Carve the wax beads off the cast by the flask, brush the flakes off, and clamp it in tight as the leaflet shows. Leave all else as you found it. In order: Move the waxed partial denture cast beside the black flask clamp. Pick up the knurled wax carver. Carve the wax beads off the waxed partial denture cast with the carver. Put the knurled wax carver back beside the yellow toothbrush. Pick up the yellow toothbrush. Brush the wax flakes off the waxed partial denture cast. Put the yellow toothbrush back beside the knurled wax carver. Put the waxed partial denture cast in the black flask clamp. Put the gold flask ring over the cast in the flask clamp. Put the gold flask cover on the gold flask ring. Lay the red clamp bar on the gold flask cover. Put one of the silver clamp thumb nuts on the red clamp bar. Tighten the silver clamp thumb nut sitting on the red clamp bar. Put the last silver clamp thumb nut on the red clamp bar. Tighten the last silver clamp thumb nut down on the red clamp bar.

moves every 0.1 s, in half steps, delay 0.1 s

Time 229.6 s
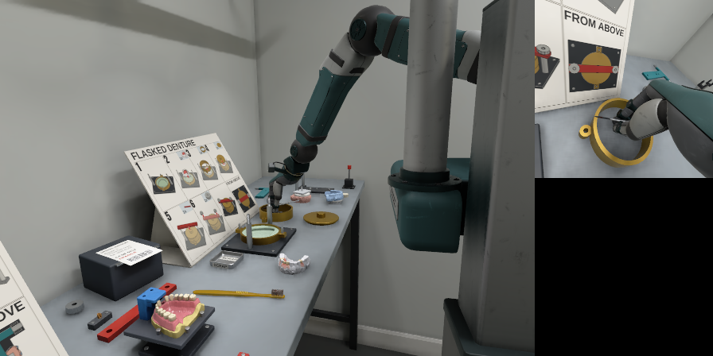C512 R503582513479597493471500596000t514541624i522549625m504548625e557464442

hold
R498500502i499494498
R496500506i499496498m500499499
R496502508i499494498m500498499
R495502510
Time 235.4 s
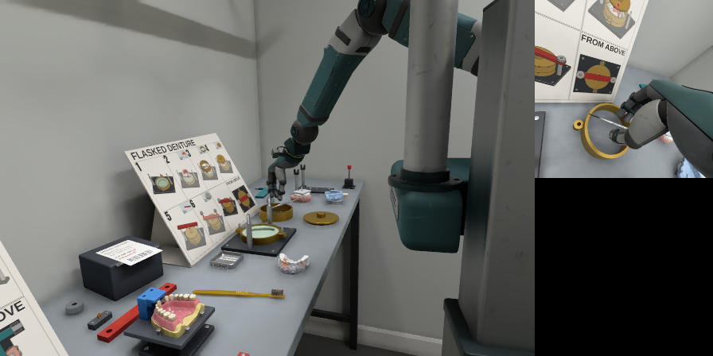C512 R507569510491600496456500590024t515528624i521566625m504567625e561453437

hold
hold
hold
Rt501498501i500502501m500499499
Rt500490502i499512502m500491494
Rt500477502i497525502m501481478
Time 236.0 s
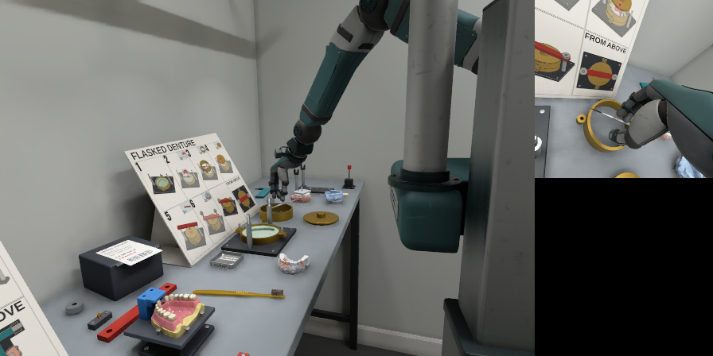C512 R507569509492600496456500590028t515525625i521571627m504564623e561453437

Rt500468499i495532498m501480463
Rt500471497i498526496m500488459
Ri498516496m500495477
Ri497506498m501498491
Rm501500495
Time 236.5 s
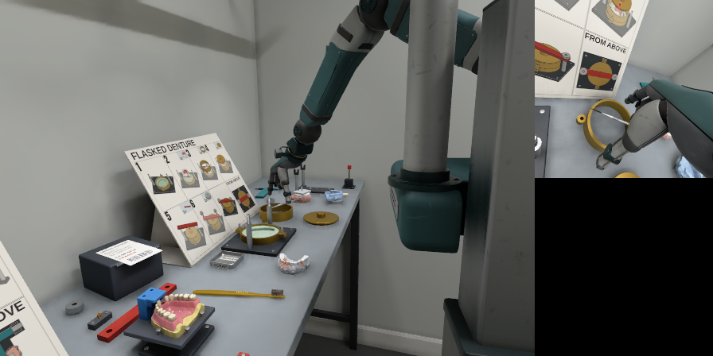C512 R507569509492600496456500590070t515489623i517606624m505543578e561453437

Rm501501496
R498502502t500514501i499489502
R496504506t501515501
R496506508t500513498i500487500
R496508508t500509492i500489493
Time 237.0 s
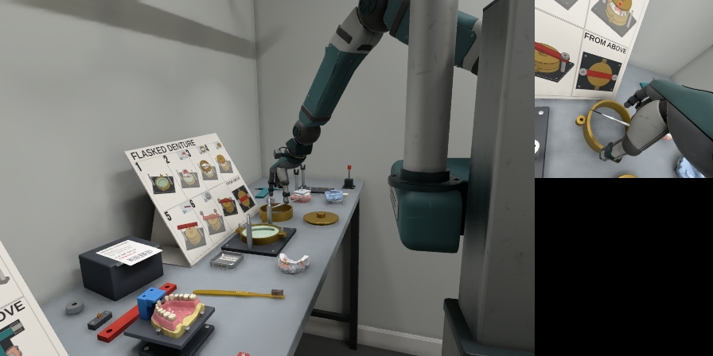C512 R507570510492600496456500590050t515503624i515593626m506544574e560454438

R496508508t500511485i500489488
R496506508500502502500t501510485i501489484
R496506508t501511490i501490489
R496508508t501511495i501490494
R495508510t501510498i501491498
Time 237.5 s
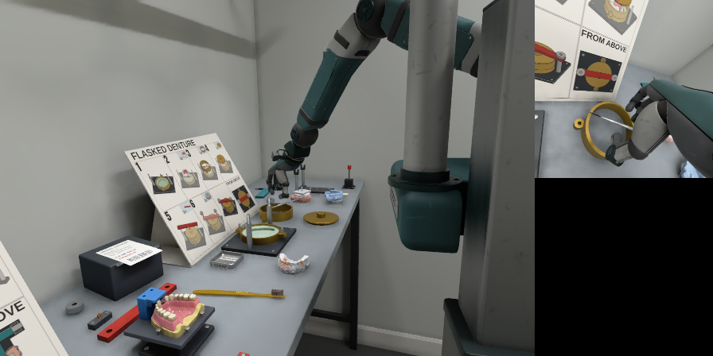C512 R505572512491599496457500590023t516520607i516574608m506544574e559457439

R495506510t500504499i500498499
R496506508t500505498i501494497m500500498
R496506508t501503500i501495500m499500500
R496508508t500500501i500496501m500500501
R496508508500502502500t501501501m500500501
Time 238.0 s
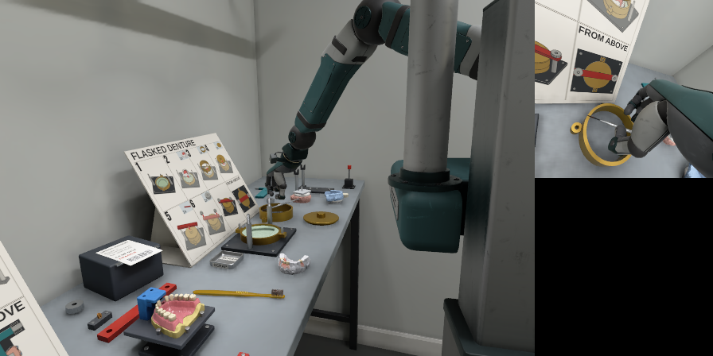C512 R504574515491599496457500590012t517528606i518566607m506544574e559460440

R496504508t500500499i500498500
Rt501509496i502490496m500500497
Rt500502499i500497499m500500499
Rt501507498i501494497m500500498
Rt500497502i499505502m500500502
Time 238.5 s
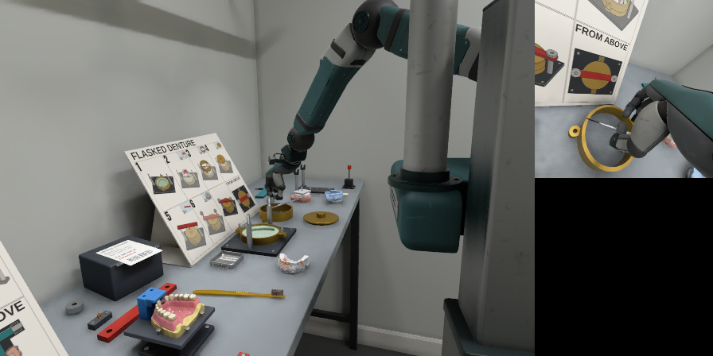C512 R503575516490599496458500591004t518533604i518560605m506543572e558461441

R500508500
R502520500
R502526500
R500524502500500500500
R500522500
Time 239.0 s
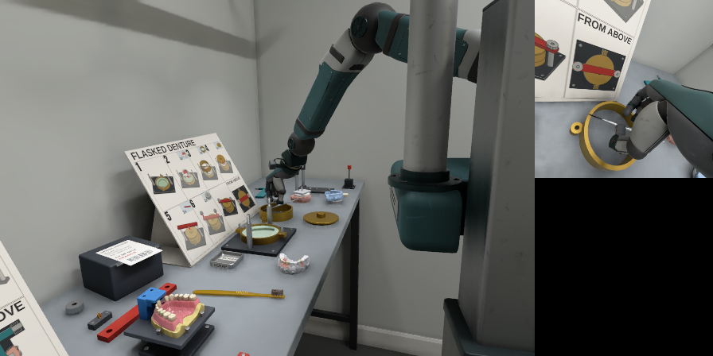C512 R503580516490599496458500591009t518530606i518564607m506543574e557464442

R500518500
R502512500
hold
hold
hold
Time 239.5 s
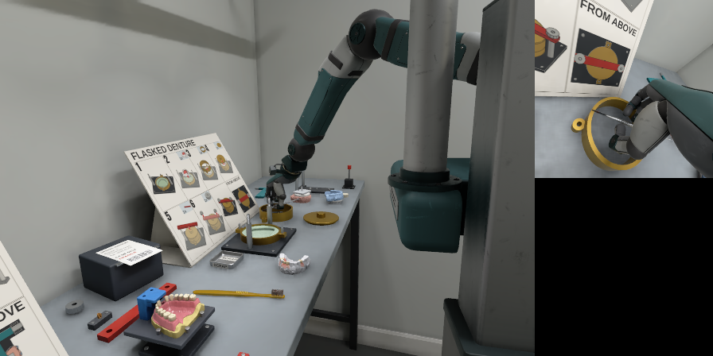C512 R504582516490599496458500591009t518530606i518564607m506543574e557466443

R500500500t500505500i501496500
hold
Ri500496500
Ri500496500
Rt500501500i500496500
Rt500497500i501495500
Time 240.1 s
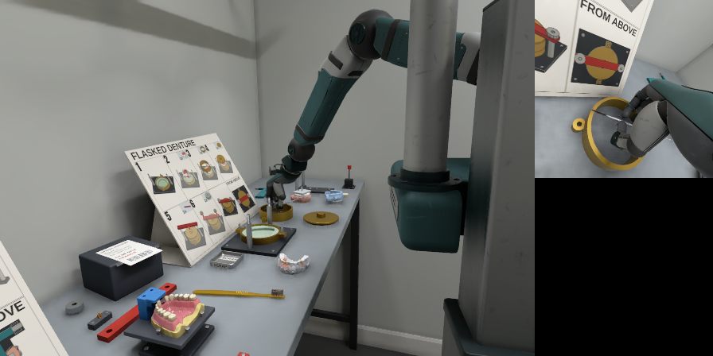C512 R503582516490599496458500591001t518535606i518558608m506543574e557466443

Rt500496500i501495500
Ri501495500
Rt500499500i500498500
Rt500503499i500499499m500500499
Rt500504500i500498500m499500500
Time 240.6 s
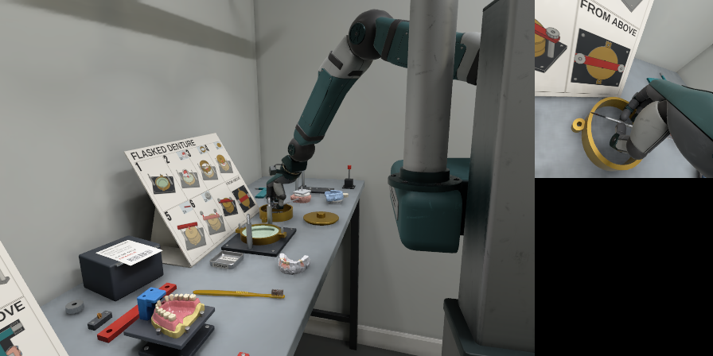C512 R503582516490599496458500591001t518532606i519553607m506543574e557466443

Rt500504500m500500501
Rt500500501i500499500m500500501
Rt500502499i500498498m500500498
Ri500497497m500500497
Rt501504499i501496498m500500497
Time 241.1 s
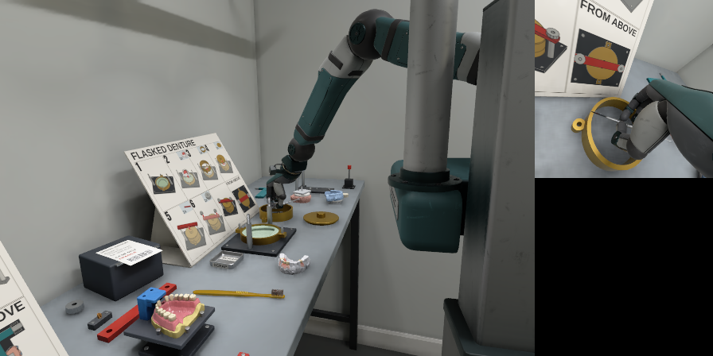C512 R503582516490599496458500591000t518535606i519552608m506543573e557466443

Rt500503499m500500497
Rm500500497
Rm500500497
Rm500500497
hold
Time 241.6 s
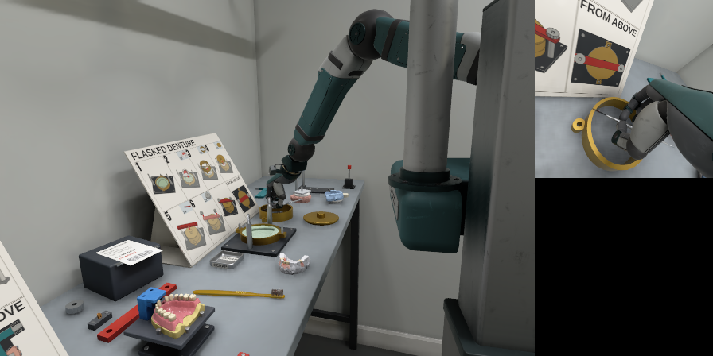C512 R503582516490599496458500591000t518535606i520552608m506544567e557466443

Rt501506498i501493496m500500497
Rt501509495i502490493m500501498
Rt501511494i502489492m500501498
Ri502488492m500501498
Rt501511495
hold
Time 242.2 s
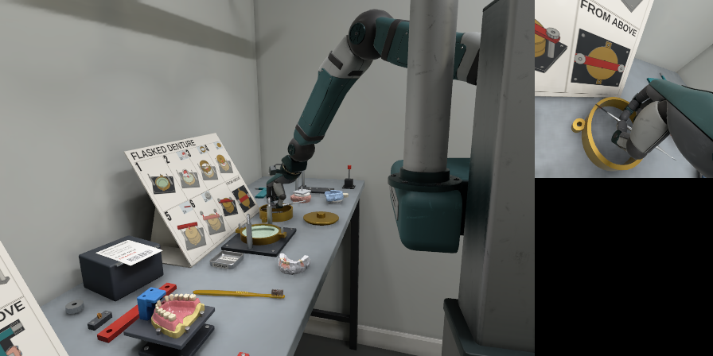C512 R503582516490599496458500591000t518536606i519551608m506545564e557466443

Rm500500499
R500486498500498500500
R498458496502496498500
R497434488510484493500
R494424472521466485500
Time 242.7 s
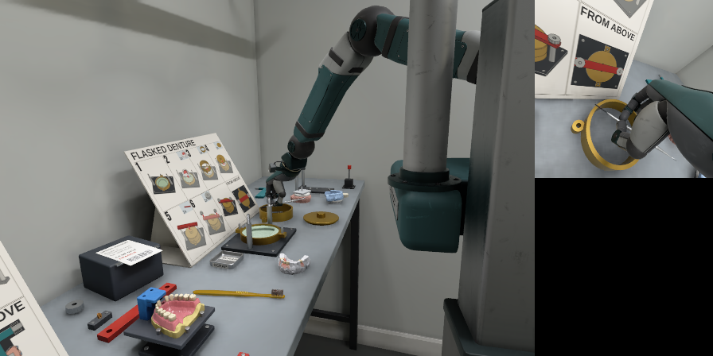C512 R503577515491600497455499589000t518536606i520551608m506545563e558460440

R490430457529452480500
R491438453535448476500t500510495i502490493
R495446450535448476500
R497452446535450476500
R501458442538450474500
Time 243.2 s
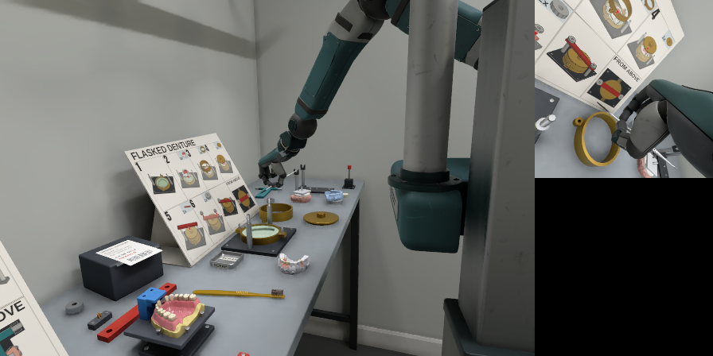C512 R502560505506596526420489560000t518536606i519551608m506545563e560444429

R506464438540450474500
R512470435542452474500
R518478429542454474500
R526486423542456474500
R533496418544456474500
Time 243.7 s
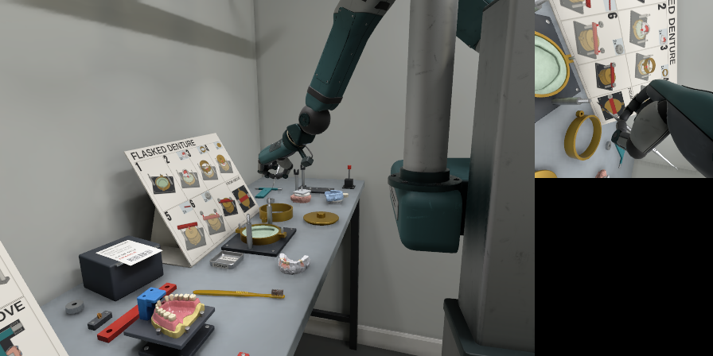C512 R505551489507577563401496516000t518536606i519551608m506545563e563434417

R537502414546458475500
R541506412546458475500
R536524424539464476500
R525550449529476484500
R514564473517486491500
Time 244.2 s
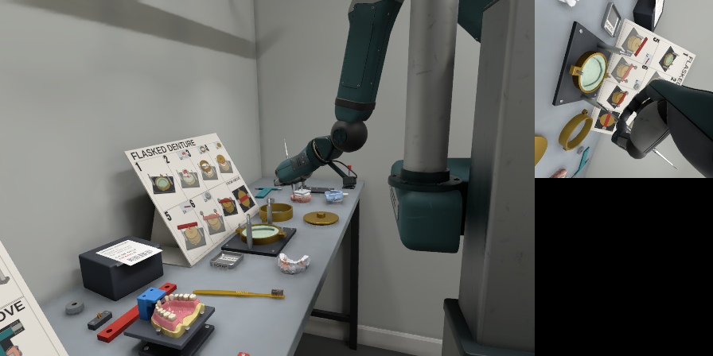C512 R514552468493546588403519482000t518536606i519551608m506545563e559435415

R507558490
R502538498
R502516500
R500504500500500500500
R500500500
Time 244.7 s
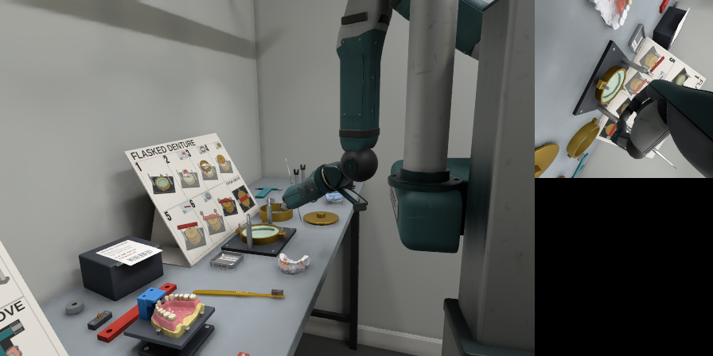C512 R516563466491542590405522480000t518536606i519551608m506545563e553443420

hold
B496500500
B485500500
B469500500
B455500500
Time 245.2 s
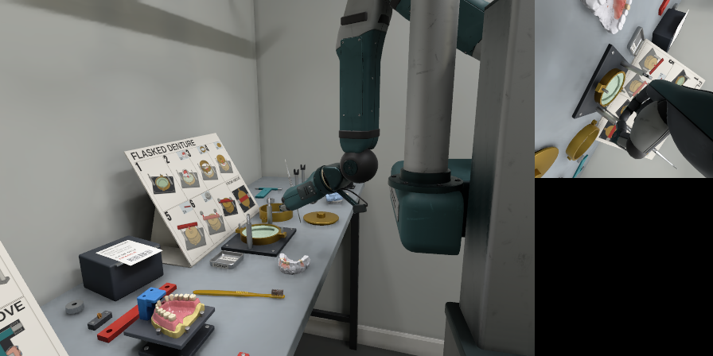C512 R514563460491542590405522480000t518536606i519551608m506545563e551443414

B446500501
B444500501
B448500501
B457500500
B470500500
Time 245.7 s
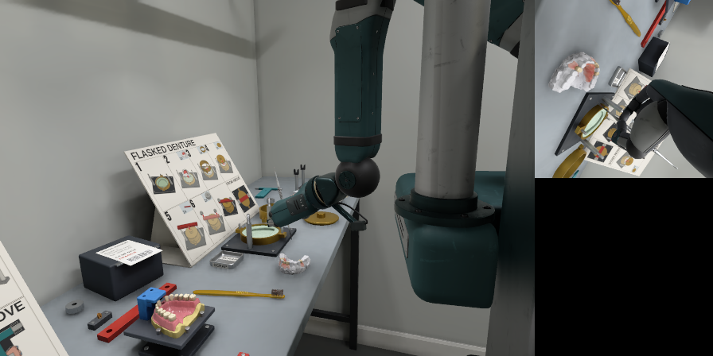C512 R506563433490542590405522480000t518536606i519551608m506545563e544443388

B487500500
hold
hold
hold
hold
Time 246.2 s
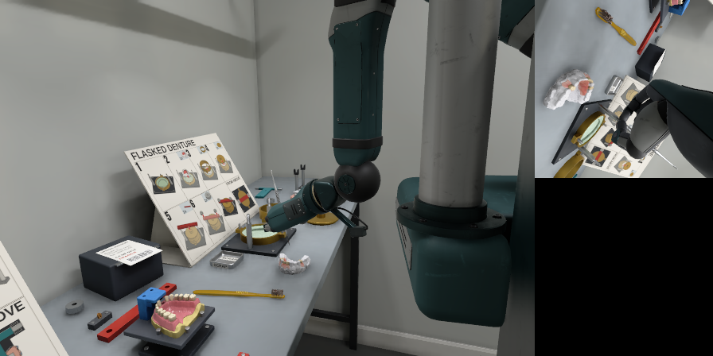C512 R505563431490542590405522479000t518536606i519551608m506545563e543443385

hold
hold
hold
hold
R504508496504496494500
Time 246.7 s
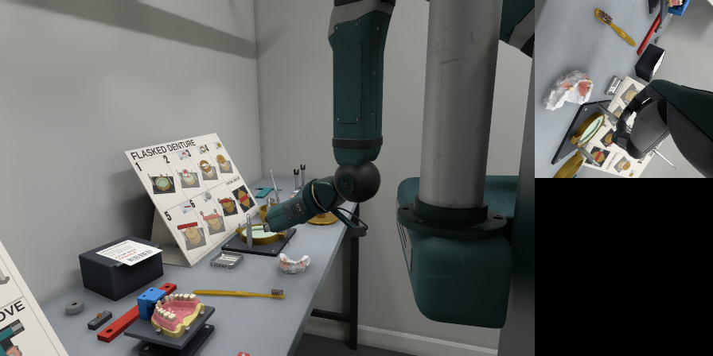C512 R505563430490542590405522479000t518536606i519551608m506545563e543443385

R506516492511490487500
R509520488513488483500
R509522488513488485500
R508522492
R506520496
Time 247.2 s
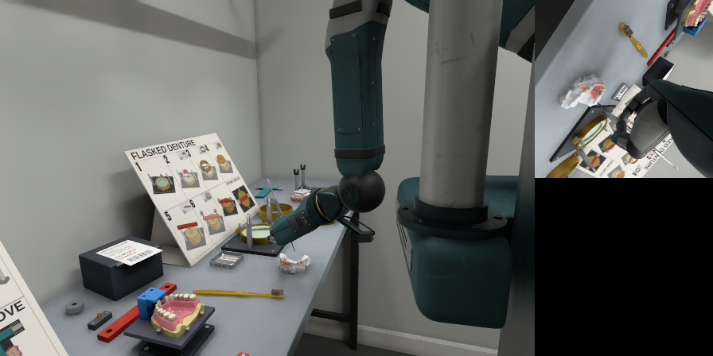C512 R507568428487535593410535474000t518536606i519551608m506545563e539447387

R504512498
hold
hold
R504506500
R506514498
R506512498
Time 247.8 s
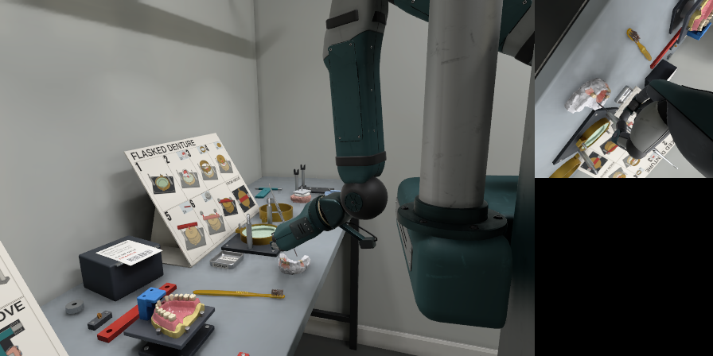C512 R508570428487535593410535474000t518536606i519551608m506545563e538450389

R504506498
R504500498500500500500
R504500500
R502500500
R500502500t499509495i502490492
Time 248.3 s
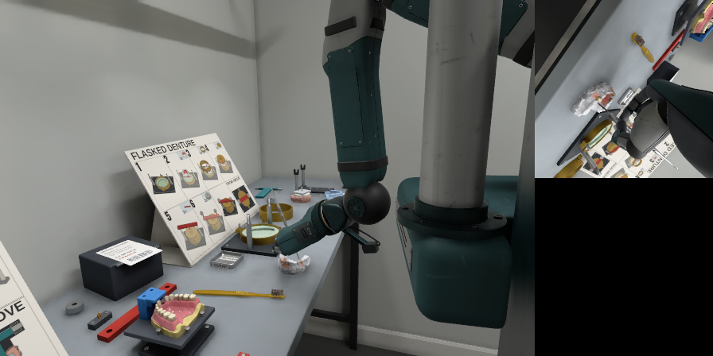C512 R509572428487535593410535475000t518536606i519551608m506545563e538451389

hold
R500502500
hold
hold
hold
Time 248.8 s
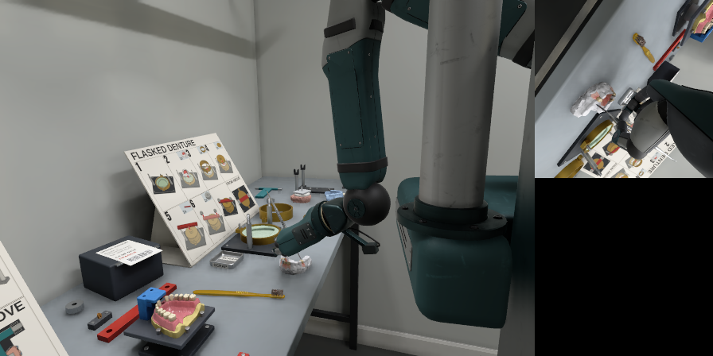C512 R509572428487535593410535474000t518536606i520551608m506545563e537452389

R500500498
hold
R498500496
R498500496500498500500
R498500496
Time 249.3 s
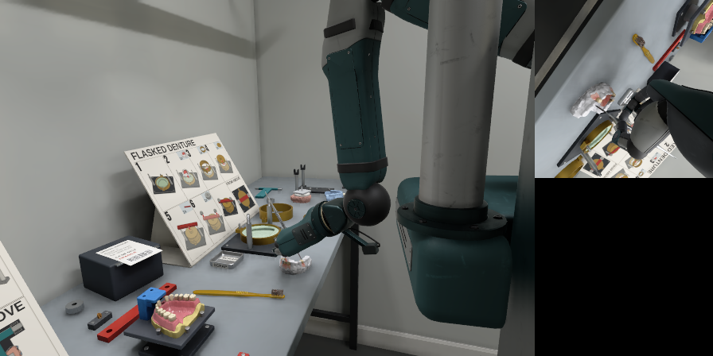C512 R508572427487535593410535474000t517536606i520551608m506545563e537452389

R498500496
hold
hold
hold
R500496502498502502500
R500494504496504504500
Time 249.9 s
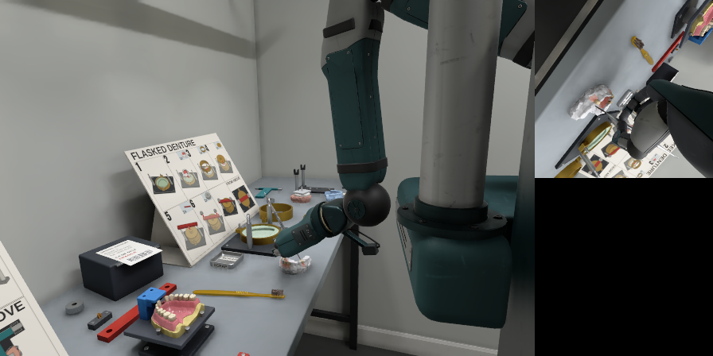C512 R508572427486535593410535474000t517536606i520551608m506545563e537451389

R498492504496504506500
R496490506496504506500
R496492504
hold
hold
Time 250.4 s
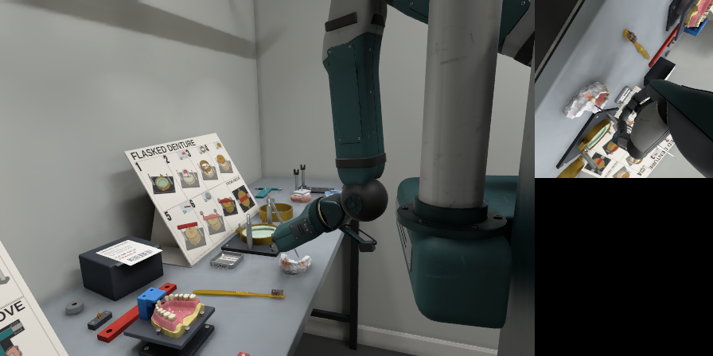C512 R507570428488538592408531475000t517536606i520551608m506545563e538450388

hold
R502506500
R502512502
R502510502
R502504500500502502500
R504500498
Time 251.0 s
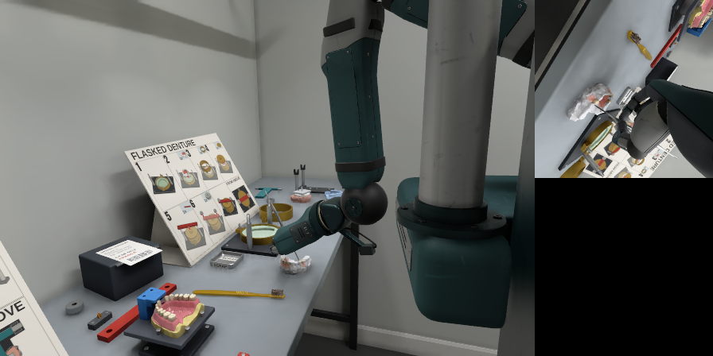C512 R508572428488538592408530476000t517536606i520551608m506545563e537452389

R504500498500500500500
R504500498
hold
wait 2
R502500498
R504500498
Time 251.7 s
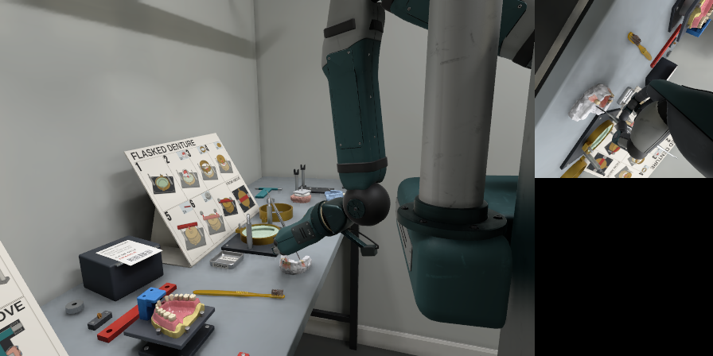C512 R508572427488538592408531476000t517536606i520551608m506545563e537452389

hold
hold
hold
hold
R500502500
Rt501509496
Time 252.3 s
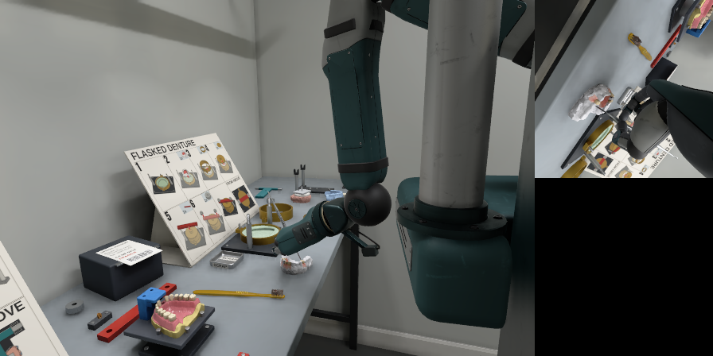C512 R509572427489538592408531476000t517536606i520551608m506545563e537452390

R500504500
hold
hold
hold
R500496502494506506500
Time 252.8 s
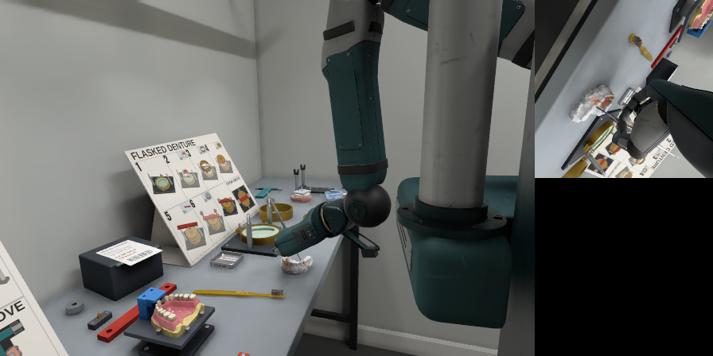C512 R509573427489538592408531476000t517536606i520551608m506545563e537452390

R500494504487510509500
R498494500490508507500
R496496496496502504500
hold
hold
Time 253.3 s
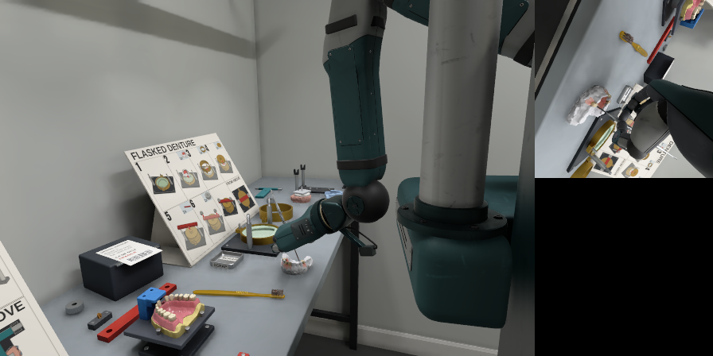C512 R508572427491543590405524478000t518536606i520551608m506545563e538450389

hold
R502500502502496492500
R502500504505494488500
R504500502504496492500
hold
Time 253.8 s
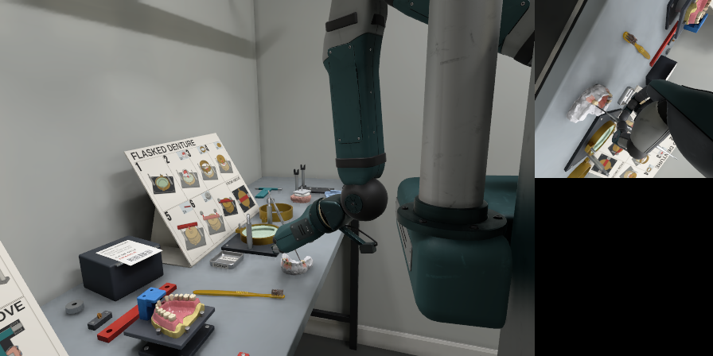C512 R509572428490541591408530476000t517536606i520551608m506545563e539450389

R504500498
R504500498
hold
hold
R500504500
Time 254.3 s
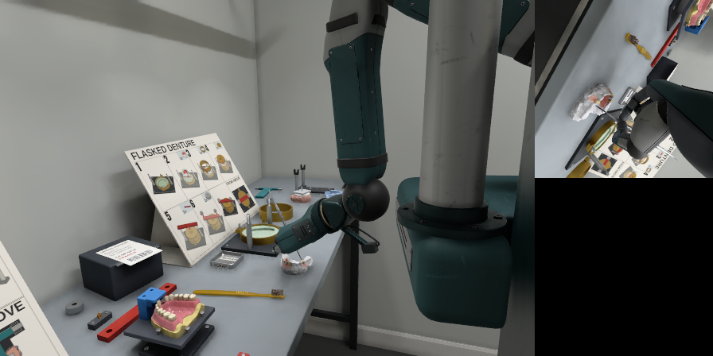C512 R509572427491541591408530477000t518536606i520551608m506545563e539450389

R500508500
R498504500
R496500500498500500500
R494496496494504506500
R494494494491506510500
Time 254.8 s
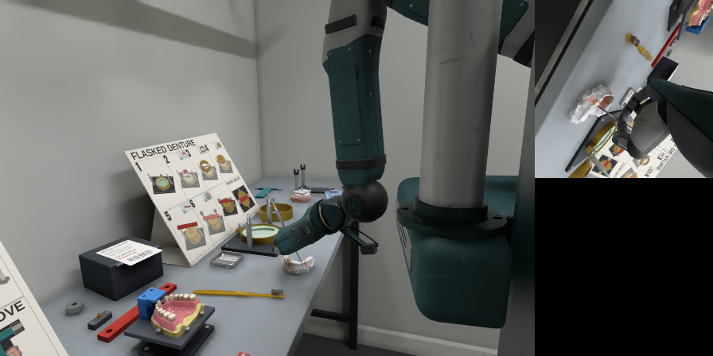C512 R508573427491543590407529477000t517536606i520551608m506545563e538450389

R496494496494504508500
R500498500498502504500
R500500500
hold
R500498500
R502490500t502509496e500490500
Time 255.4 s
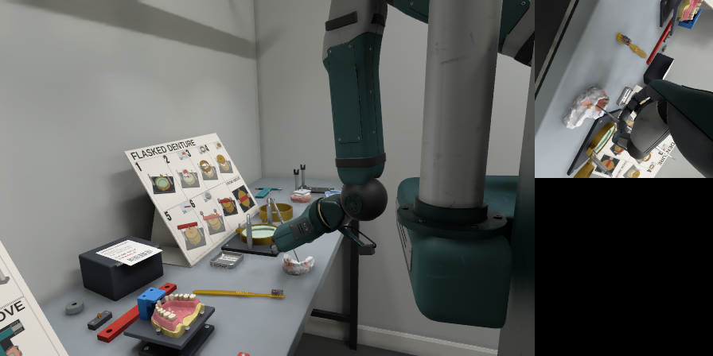C512 R508572427491545589406525478000t517536606i520551608m506545563e538450388

R502474500e500474500
R500458500e502458498
R500450500e504450496
R500450498e504450496
R500456500e500456498
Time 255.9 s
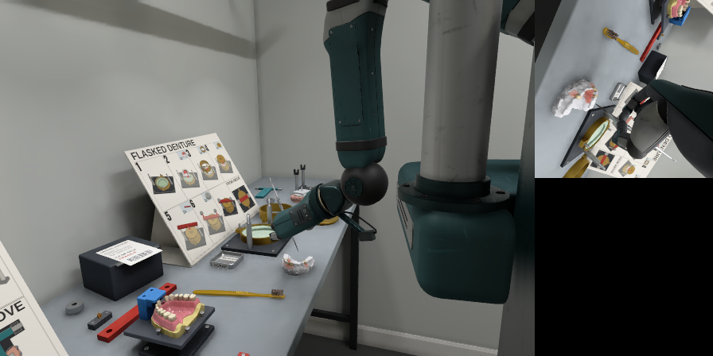C512 R508563427491545589406525478000t518536606i520551608m506545563e539439387

R500468500e496468506
R502484500e494484508
hold
hold
hold
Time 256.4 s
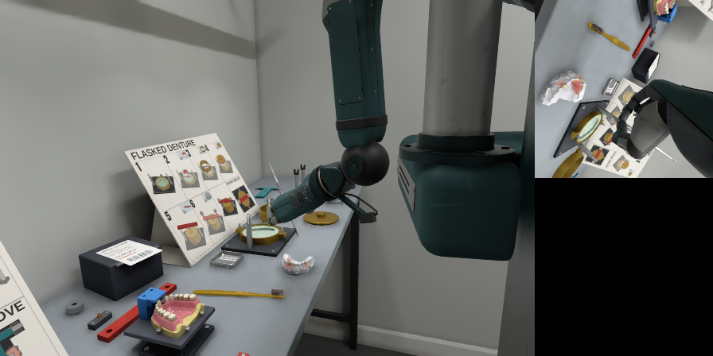C512 R508557427491545589406525478000t518536606i520551608m506545563e538435388

hold
R496508504
R489516509500500502500
R487518511
R489518509502500504500
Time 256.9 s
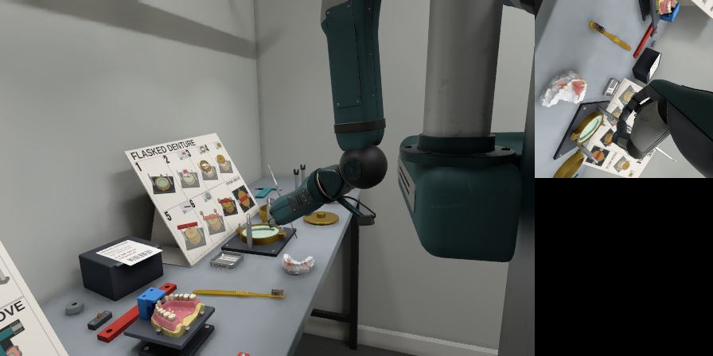C512 R507559428491545589405524479000t518536606i520551608m506545563e537438390

R489518509
R489520509500502504500
R496518506504502508500
R502518498507502514500
R504518496509502517500
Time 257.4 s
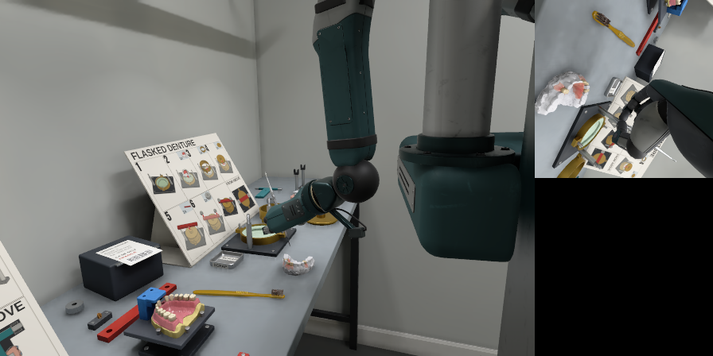C512 R505564430490542590404519480000t518536606i520551608m506545563e533446393

R506520494511502519500
R508522494513502523500
R510524495515502525500
R506516496509502517500
R504506498504500506500
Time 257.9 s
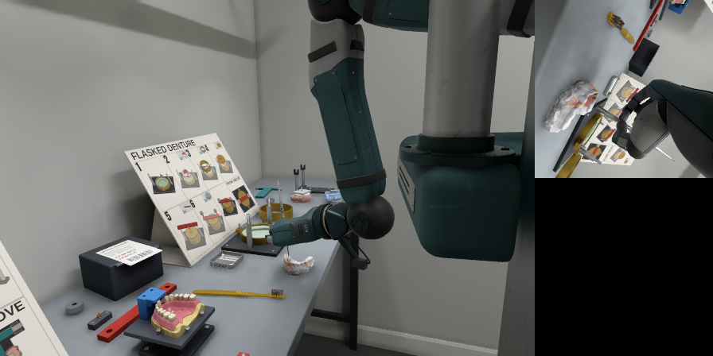C512 R506570429485530594401502484000t518536606i520551608m506545563e529463398

hold
hold
R504500496508500508500
R506500492517500517500
R509500490521500519500
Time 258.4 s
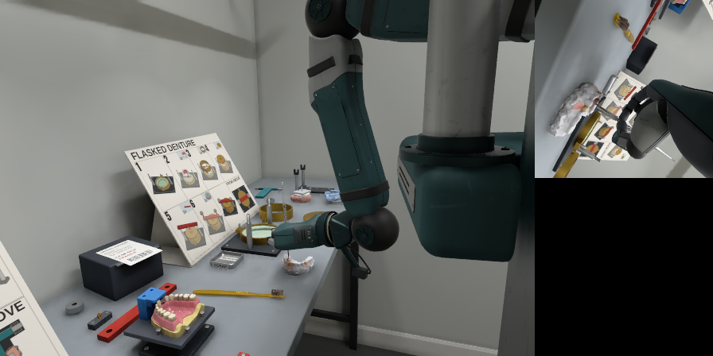C512 R507570428484525595401498484000t518536606i520551608m506545563e528469399

R509500490521500517500
R506500494513500511500
hold
hold
R500502498
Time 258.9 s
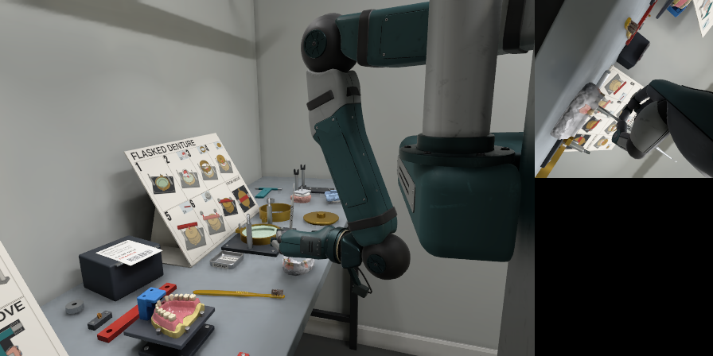C512 R508569427482512598402490483000t518536606i520551608m506545563e527477399

R500504498
R500504500
R500504500
hold
hold
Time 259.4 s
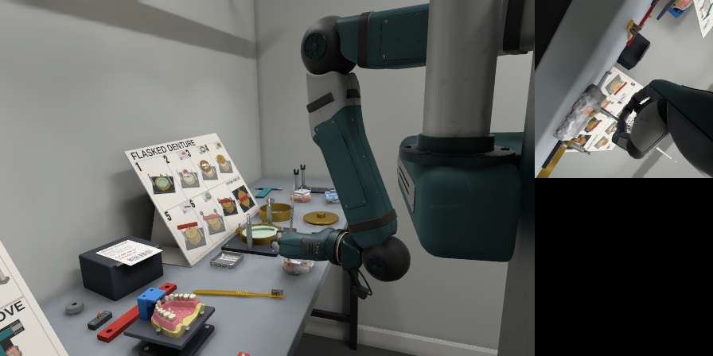C512 R508570427482512598402490483000t518536606i520551608m506545563e527478399

hold
R500496500
hold
R498496500500500500500
hold
R498500500
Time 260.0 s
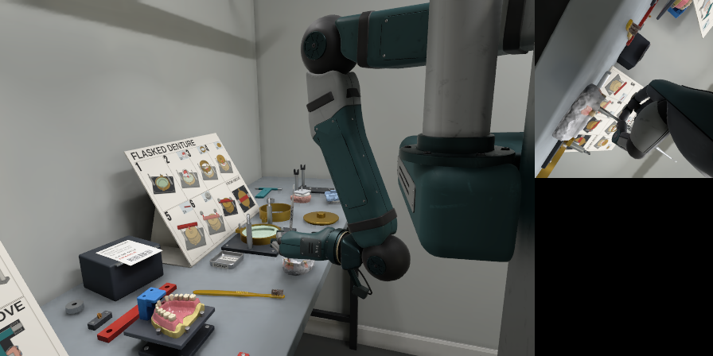C512 R508570427481512597402490483000t518536606i520551608m506545563e527477399

hold
hold
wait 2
R500502500
Rt503509496
R500502500
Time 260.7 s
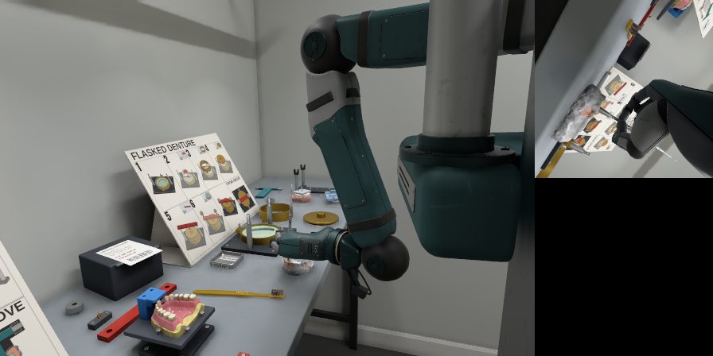C512 R508570427481512597402490482000t518536606i520551608m506545563e527477399

hold
hold
hold
R498502500
R498504500
R500504500
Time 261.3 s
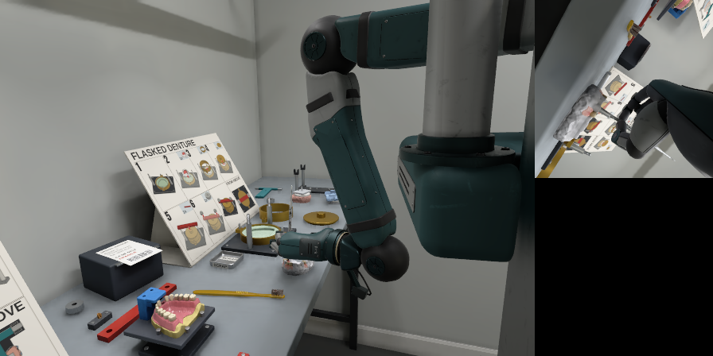C512 R508570427481512597402490482000t519536606i520551608m506545563e526478399

R500504500
hold
hold
hold
R502496498498500498500
